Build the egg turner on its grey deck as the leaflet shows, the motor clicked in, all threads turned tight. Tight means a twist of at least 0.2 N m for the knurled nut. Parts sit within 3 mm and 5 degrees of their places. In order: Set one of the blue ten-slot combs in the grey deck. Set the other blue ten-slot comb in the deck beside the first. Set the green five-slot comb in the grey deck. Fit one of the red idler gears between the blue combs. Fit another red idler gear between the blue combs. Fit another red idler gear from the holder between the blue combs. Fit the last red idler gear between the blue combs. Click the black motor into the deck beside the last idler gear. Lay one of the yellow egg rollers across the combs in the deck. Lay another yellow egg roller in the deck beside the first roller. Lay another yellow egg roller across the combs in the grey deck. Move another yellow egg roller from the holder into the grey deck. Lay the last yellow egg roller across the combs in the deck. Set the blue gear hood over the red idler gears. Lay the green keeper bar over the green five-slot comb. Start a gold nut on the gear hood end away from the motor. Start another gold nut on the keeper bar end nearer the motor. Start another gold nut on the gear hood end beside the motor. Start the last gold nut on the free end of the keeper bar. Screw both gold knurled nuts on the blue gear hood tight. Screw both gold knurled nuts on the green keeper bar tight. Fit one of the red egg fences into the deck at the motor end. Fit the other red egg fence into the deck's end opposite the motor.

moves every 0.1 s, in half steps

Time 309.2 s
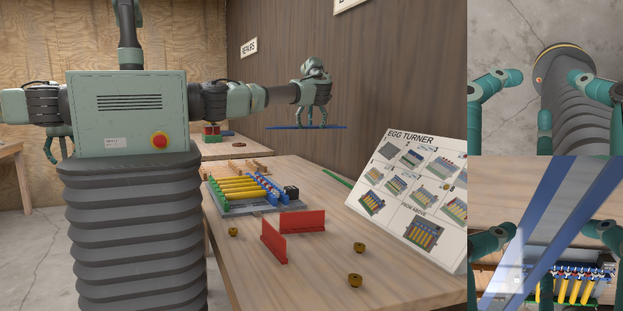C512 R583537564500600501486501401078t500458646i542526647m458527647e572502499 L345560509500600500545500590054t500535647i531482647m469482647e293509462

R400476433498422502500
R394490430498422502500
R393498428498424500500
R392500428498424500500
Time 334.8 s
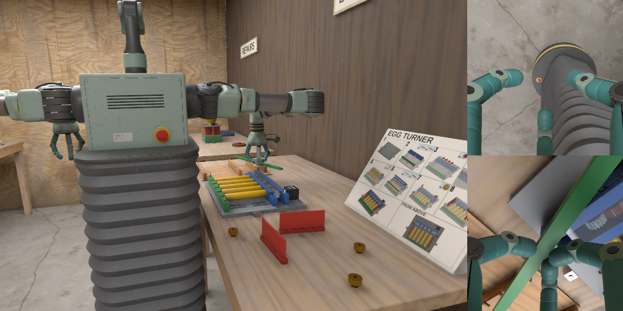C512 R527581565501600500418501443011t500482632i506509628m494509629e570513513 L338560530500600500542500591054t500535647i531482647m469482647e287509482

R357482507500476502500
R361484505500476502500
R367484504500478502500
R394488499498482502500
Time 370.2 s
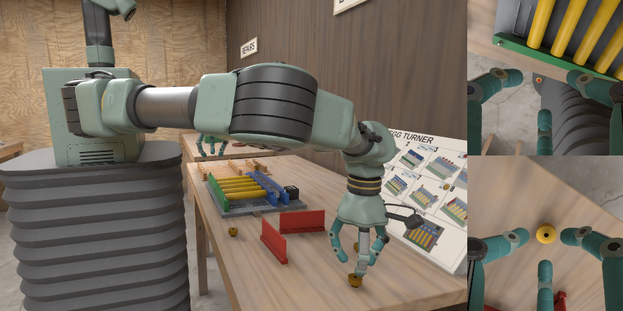C512 R564588382499600500403500474039t500472647i524514646m476514646e515508337 L480560530500600500590500457054t500535647i531482647m469482647e433508581

R492538499
R494542499
R496536501
R498530500
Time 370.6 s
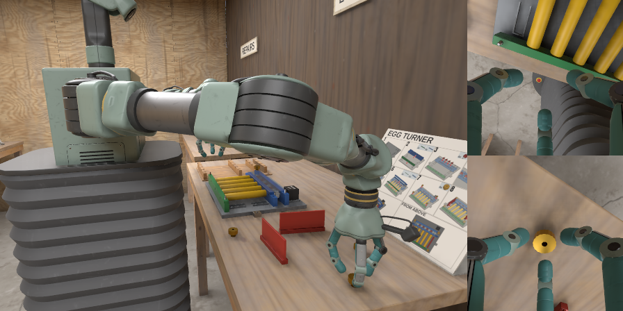C512 R563595382500600500403500475039t500472647i524514646m476514646e515512337 L480560530500600500590500457054t500535647i531482647m469482647e433508581

hold
hold
hold
hold
Rt500505500i497498500m503498500
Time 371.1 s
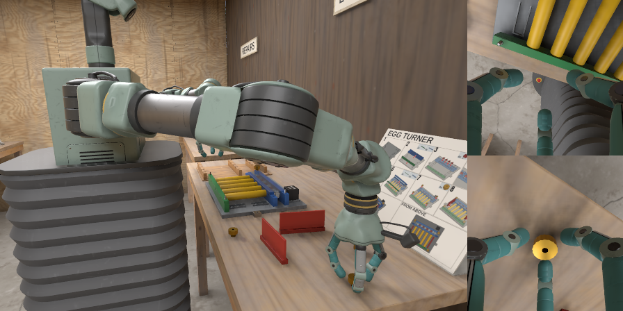C512 R563597382500600500403500475039t500472647i524514646m476514646e515513337 L480560530500600500590500457054t500535647i531482647m469482647e433508581

Ri496498500m504498500
Rt500505500i496498500m504498500
Rt500505500i496498500m504498500
Rt500505500i496498500m504498500
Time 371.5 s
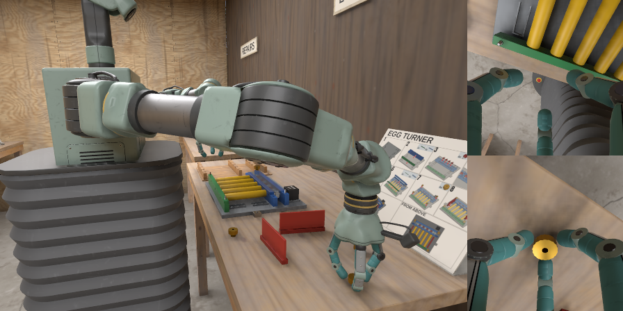C512 R563597382500600500403500475030t500478647i520512646m480512646e515513337 L480560530500600500590500457054t500535647i531482647m469482647e433508581

Rt500505500i496498500m504498500
Rt500506500i496498500m504497500
Rt500500499i500499500m501499500
Rt500506497i493495496m507495496
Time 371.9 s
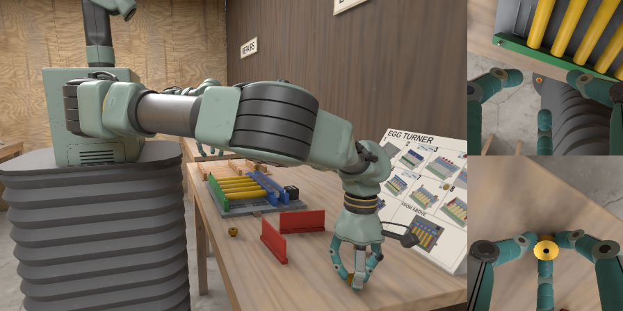C512 R563597382500600500403500475024t500482647i518511647m482511647e515513337 L480560530500600500590500457054t500535647i531482647m469482647e433508581

Rt500512494i485490492m515491492
Rt500517492i479488488m520489488
hold
Ri481489489
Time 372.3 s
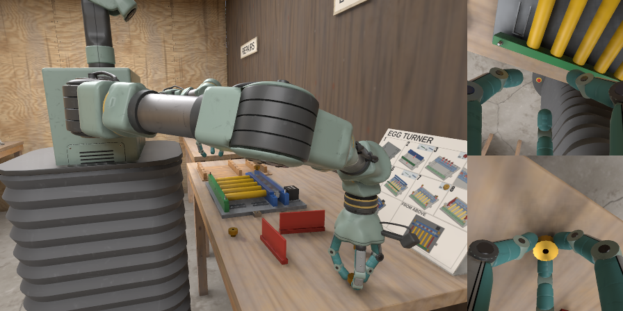C512 R563597382500600500403500475020t500483646i516510646m484509646e515513337 L480560530500600500590500457054t500535647i531482647m469482647e433508581

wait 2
R498488500
R498478500
R498462498
R496448499500496500500
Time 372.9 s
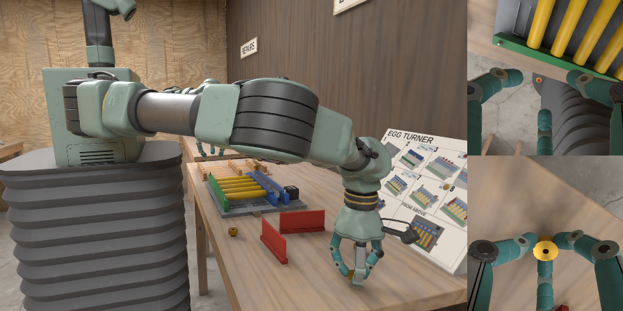C512 R563594382500600500403500475020t500483646i516510646m484509646e515512337 L480560530500600500590500457054t500535647i531482647m469482647e433508581

R496428501500476500500
R496410503500452500500
R495396505500430500500
R495396505500422500500
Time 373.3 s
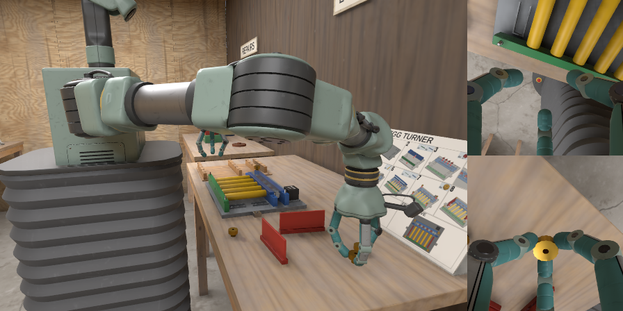C512 R563584382500600500408500460020t500483646i516510646m484509646e514505335 L480560530500600500590500457054t500535647i531482647m469482647e433508581

R494422503500438500500
hold
hold
hold
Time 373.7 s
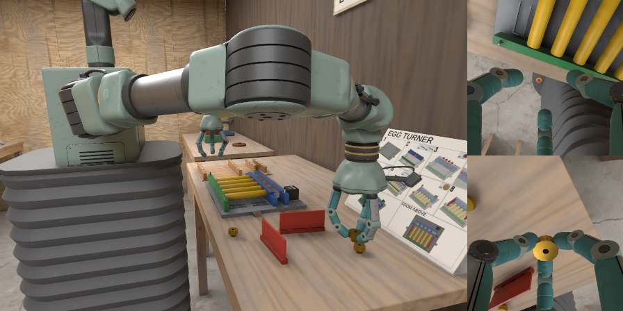C512 R562572383500600500425500433020t500483646i516510646m484509646e513499335 L480560530500600500590500457054t500535647i531482647m469482647e433508581

hold
hold
R495466505500474500500
R490432512500444500500
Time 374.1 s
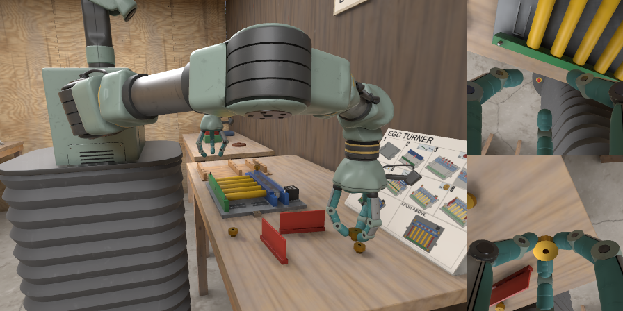C512 R562570383500600500430500429020t500483646i516510646m484509646e513499335 L480560530500600500590500457054t500535647i531482647m469482647e433508581

R482398524500414500500
R470386536500398500500e492424514
R453398557500390500500
R439420576500386500500i482488489m519490489
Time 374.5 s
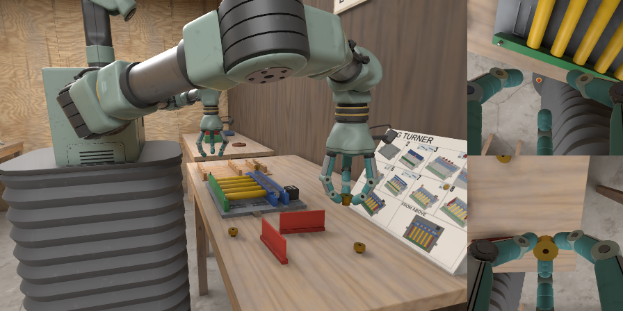C512 R558553390500600500478501402020t500483646i516510646m484509646e512488336 L480560530500600500590500457054t500535647i531482647m469482647e433508581

R425458593500384500500
R419488602500384500500
R417510604500384500500
R416520607500384500500
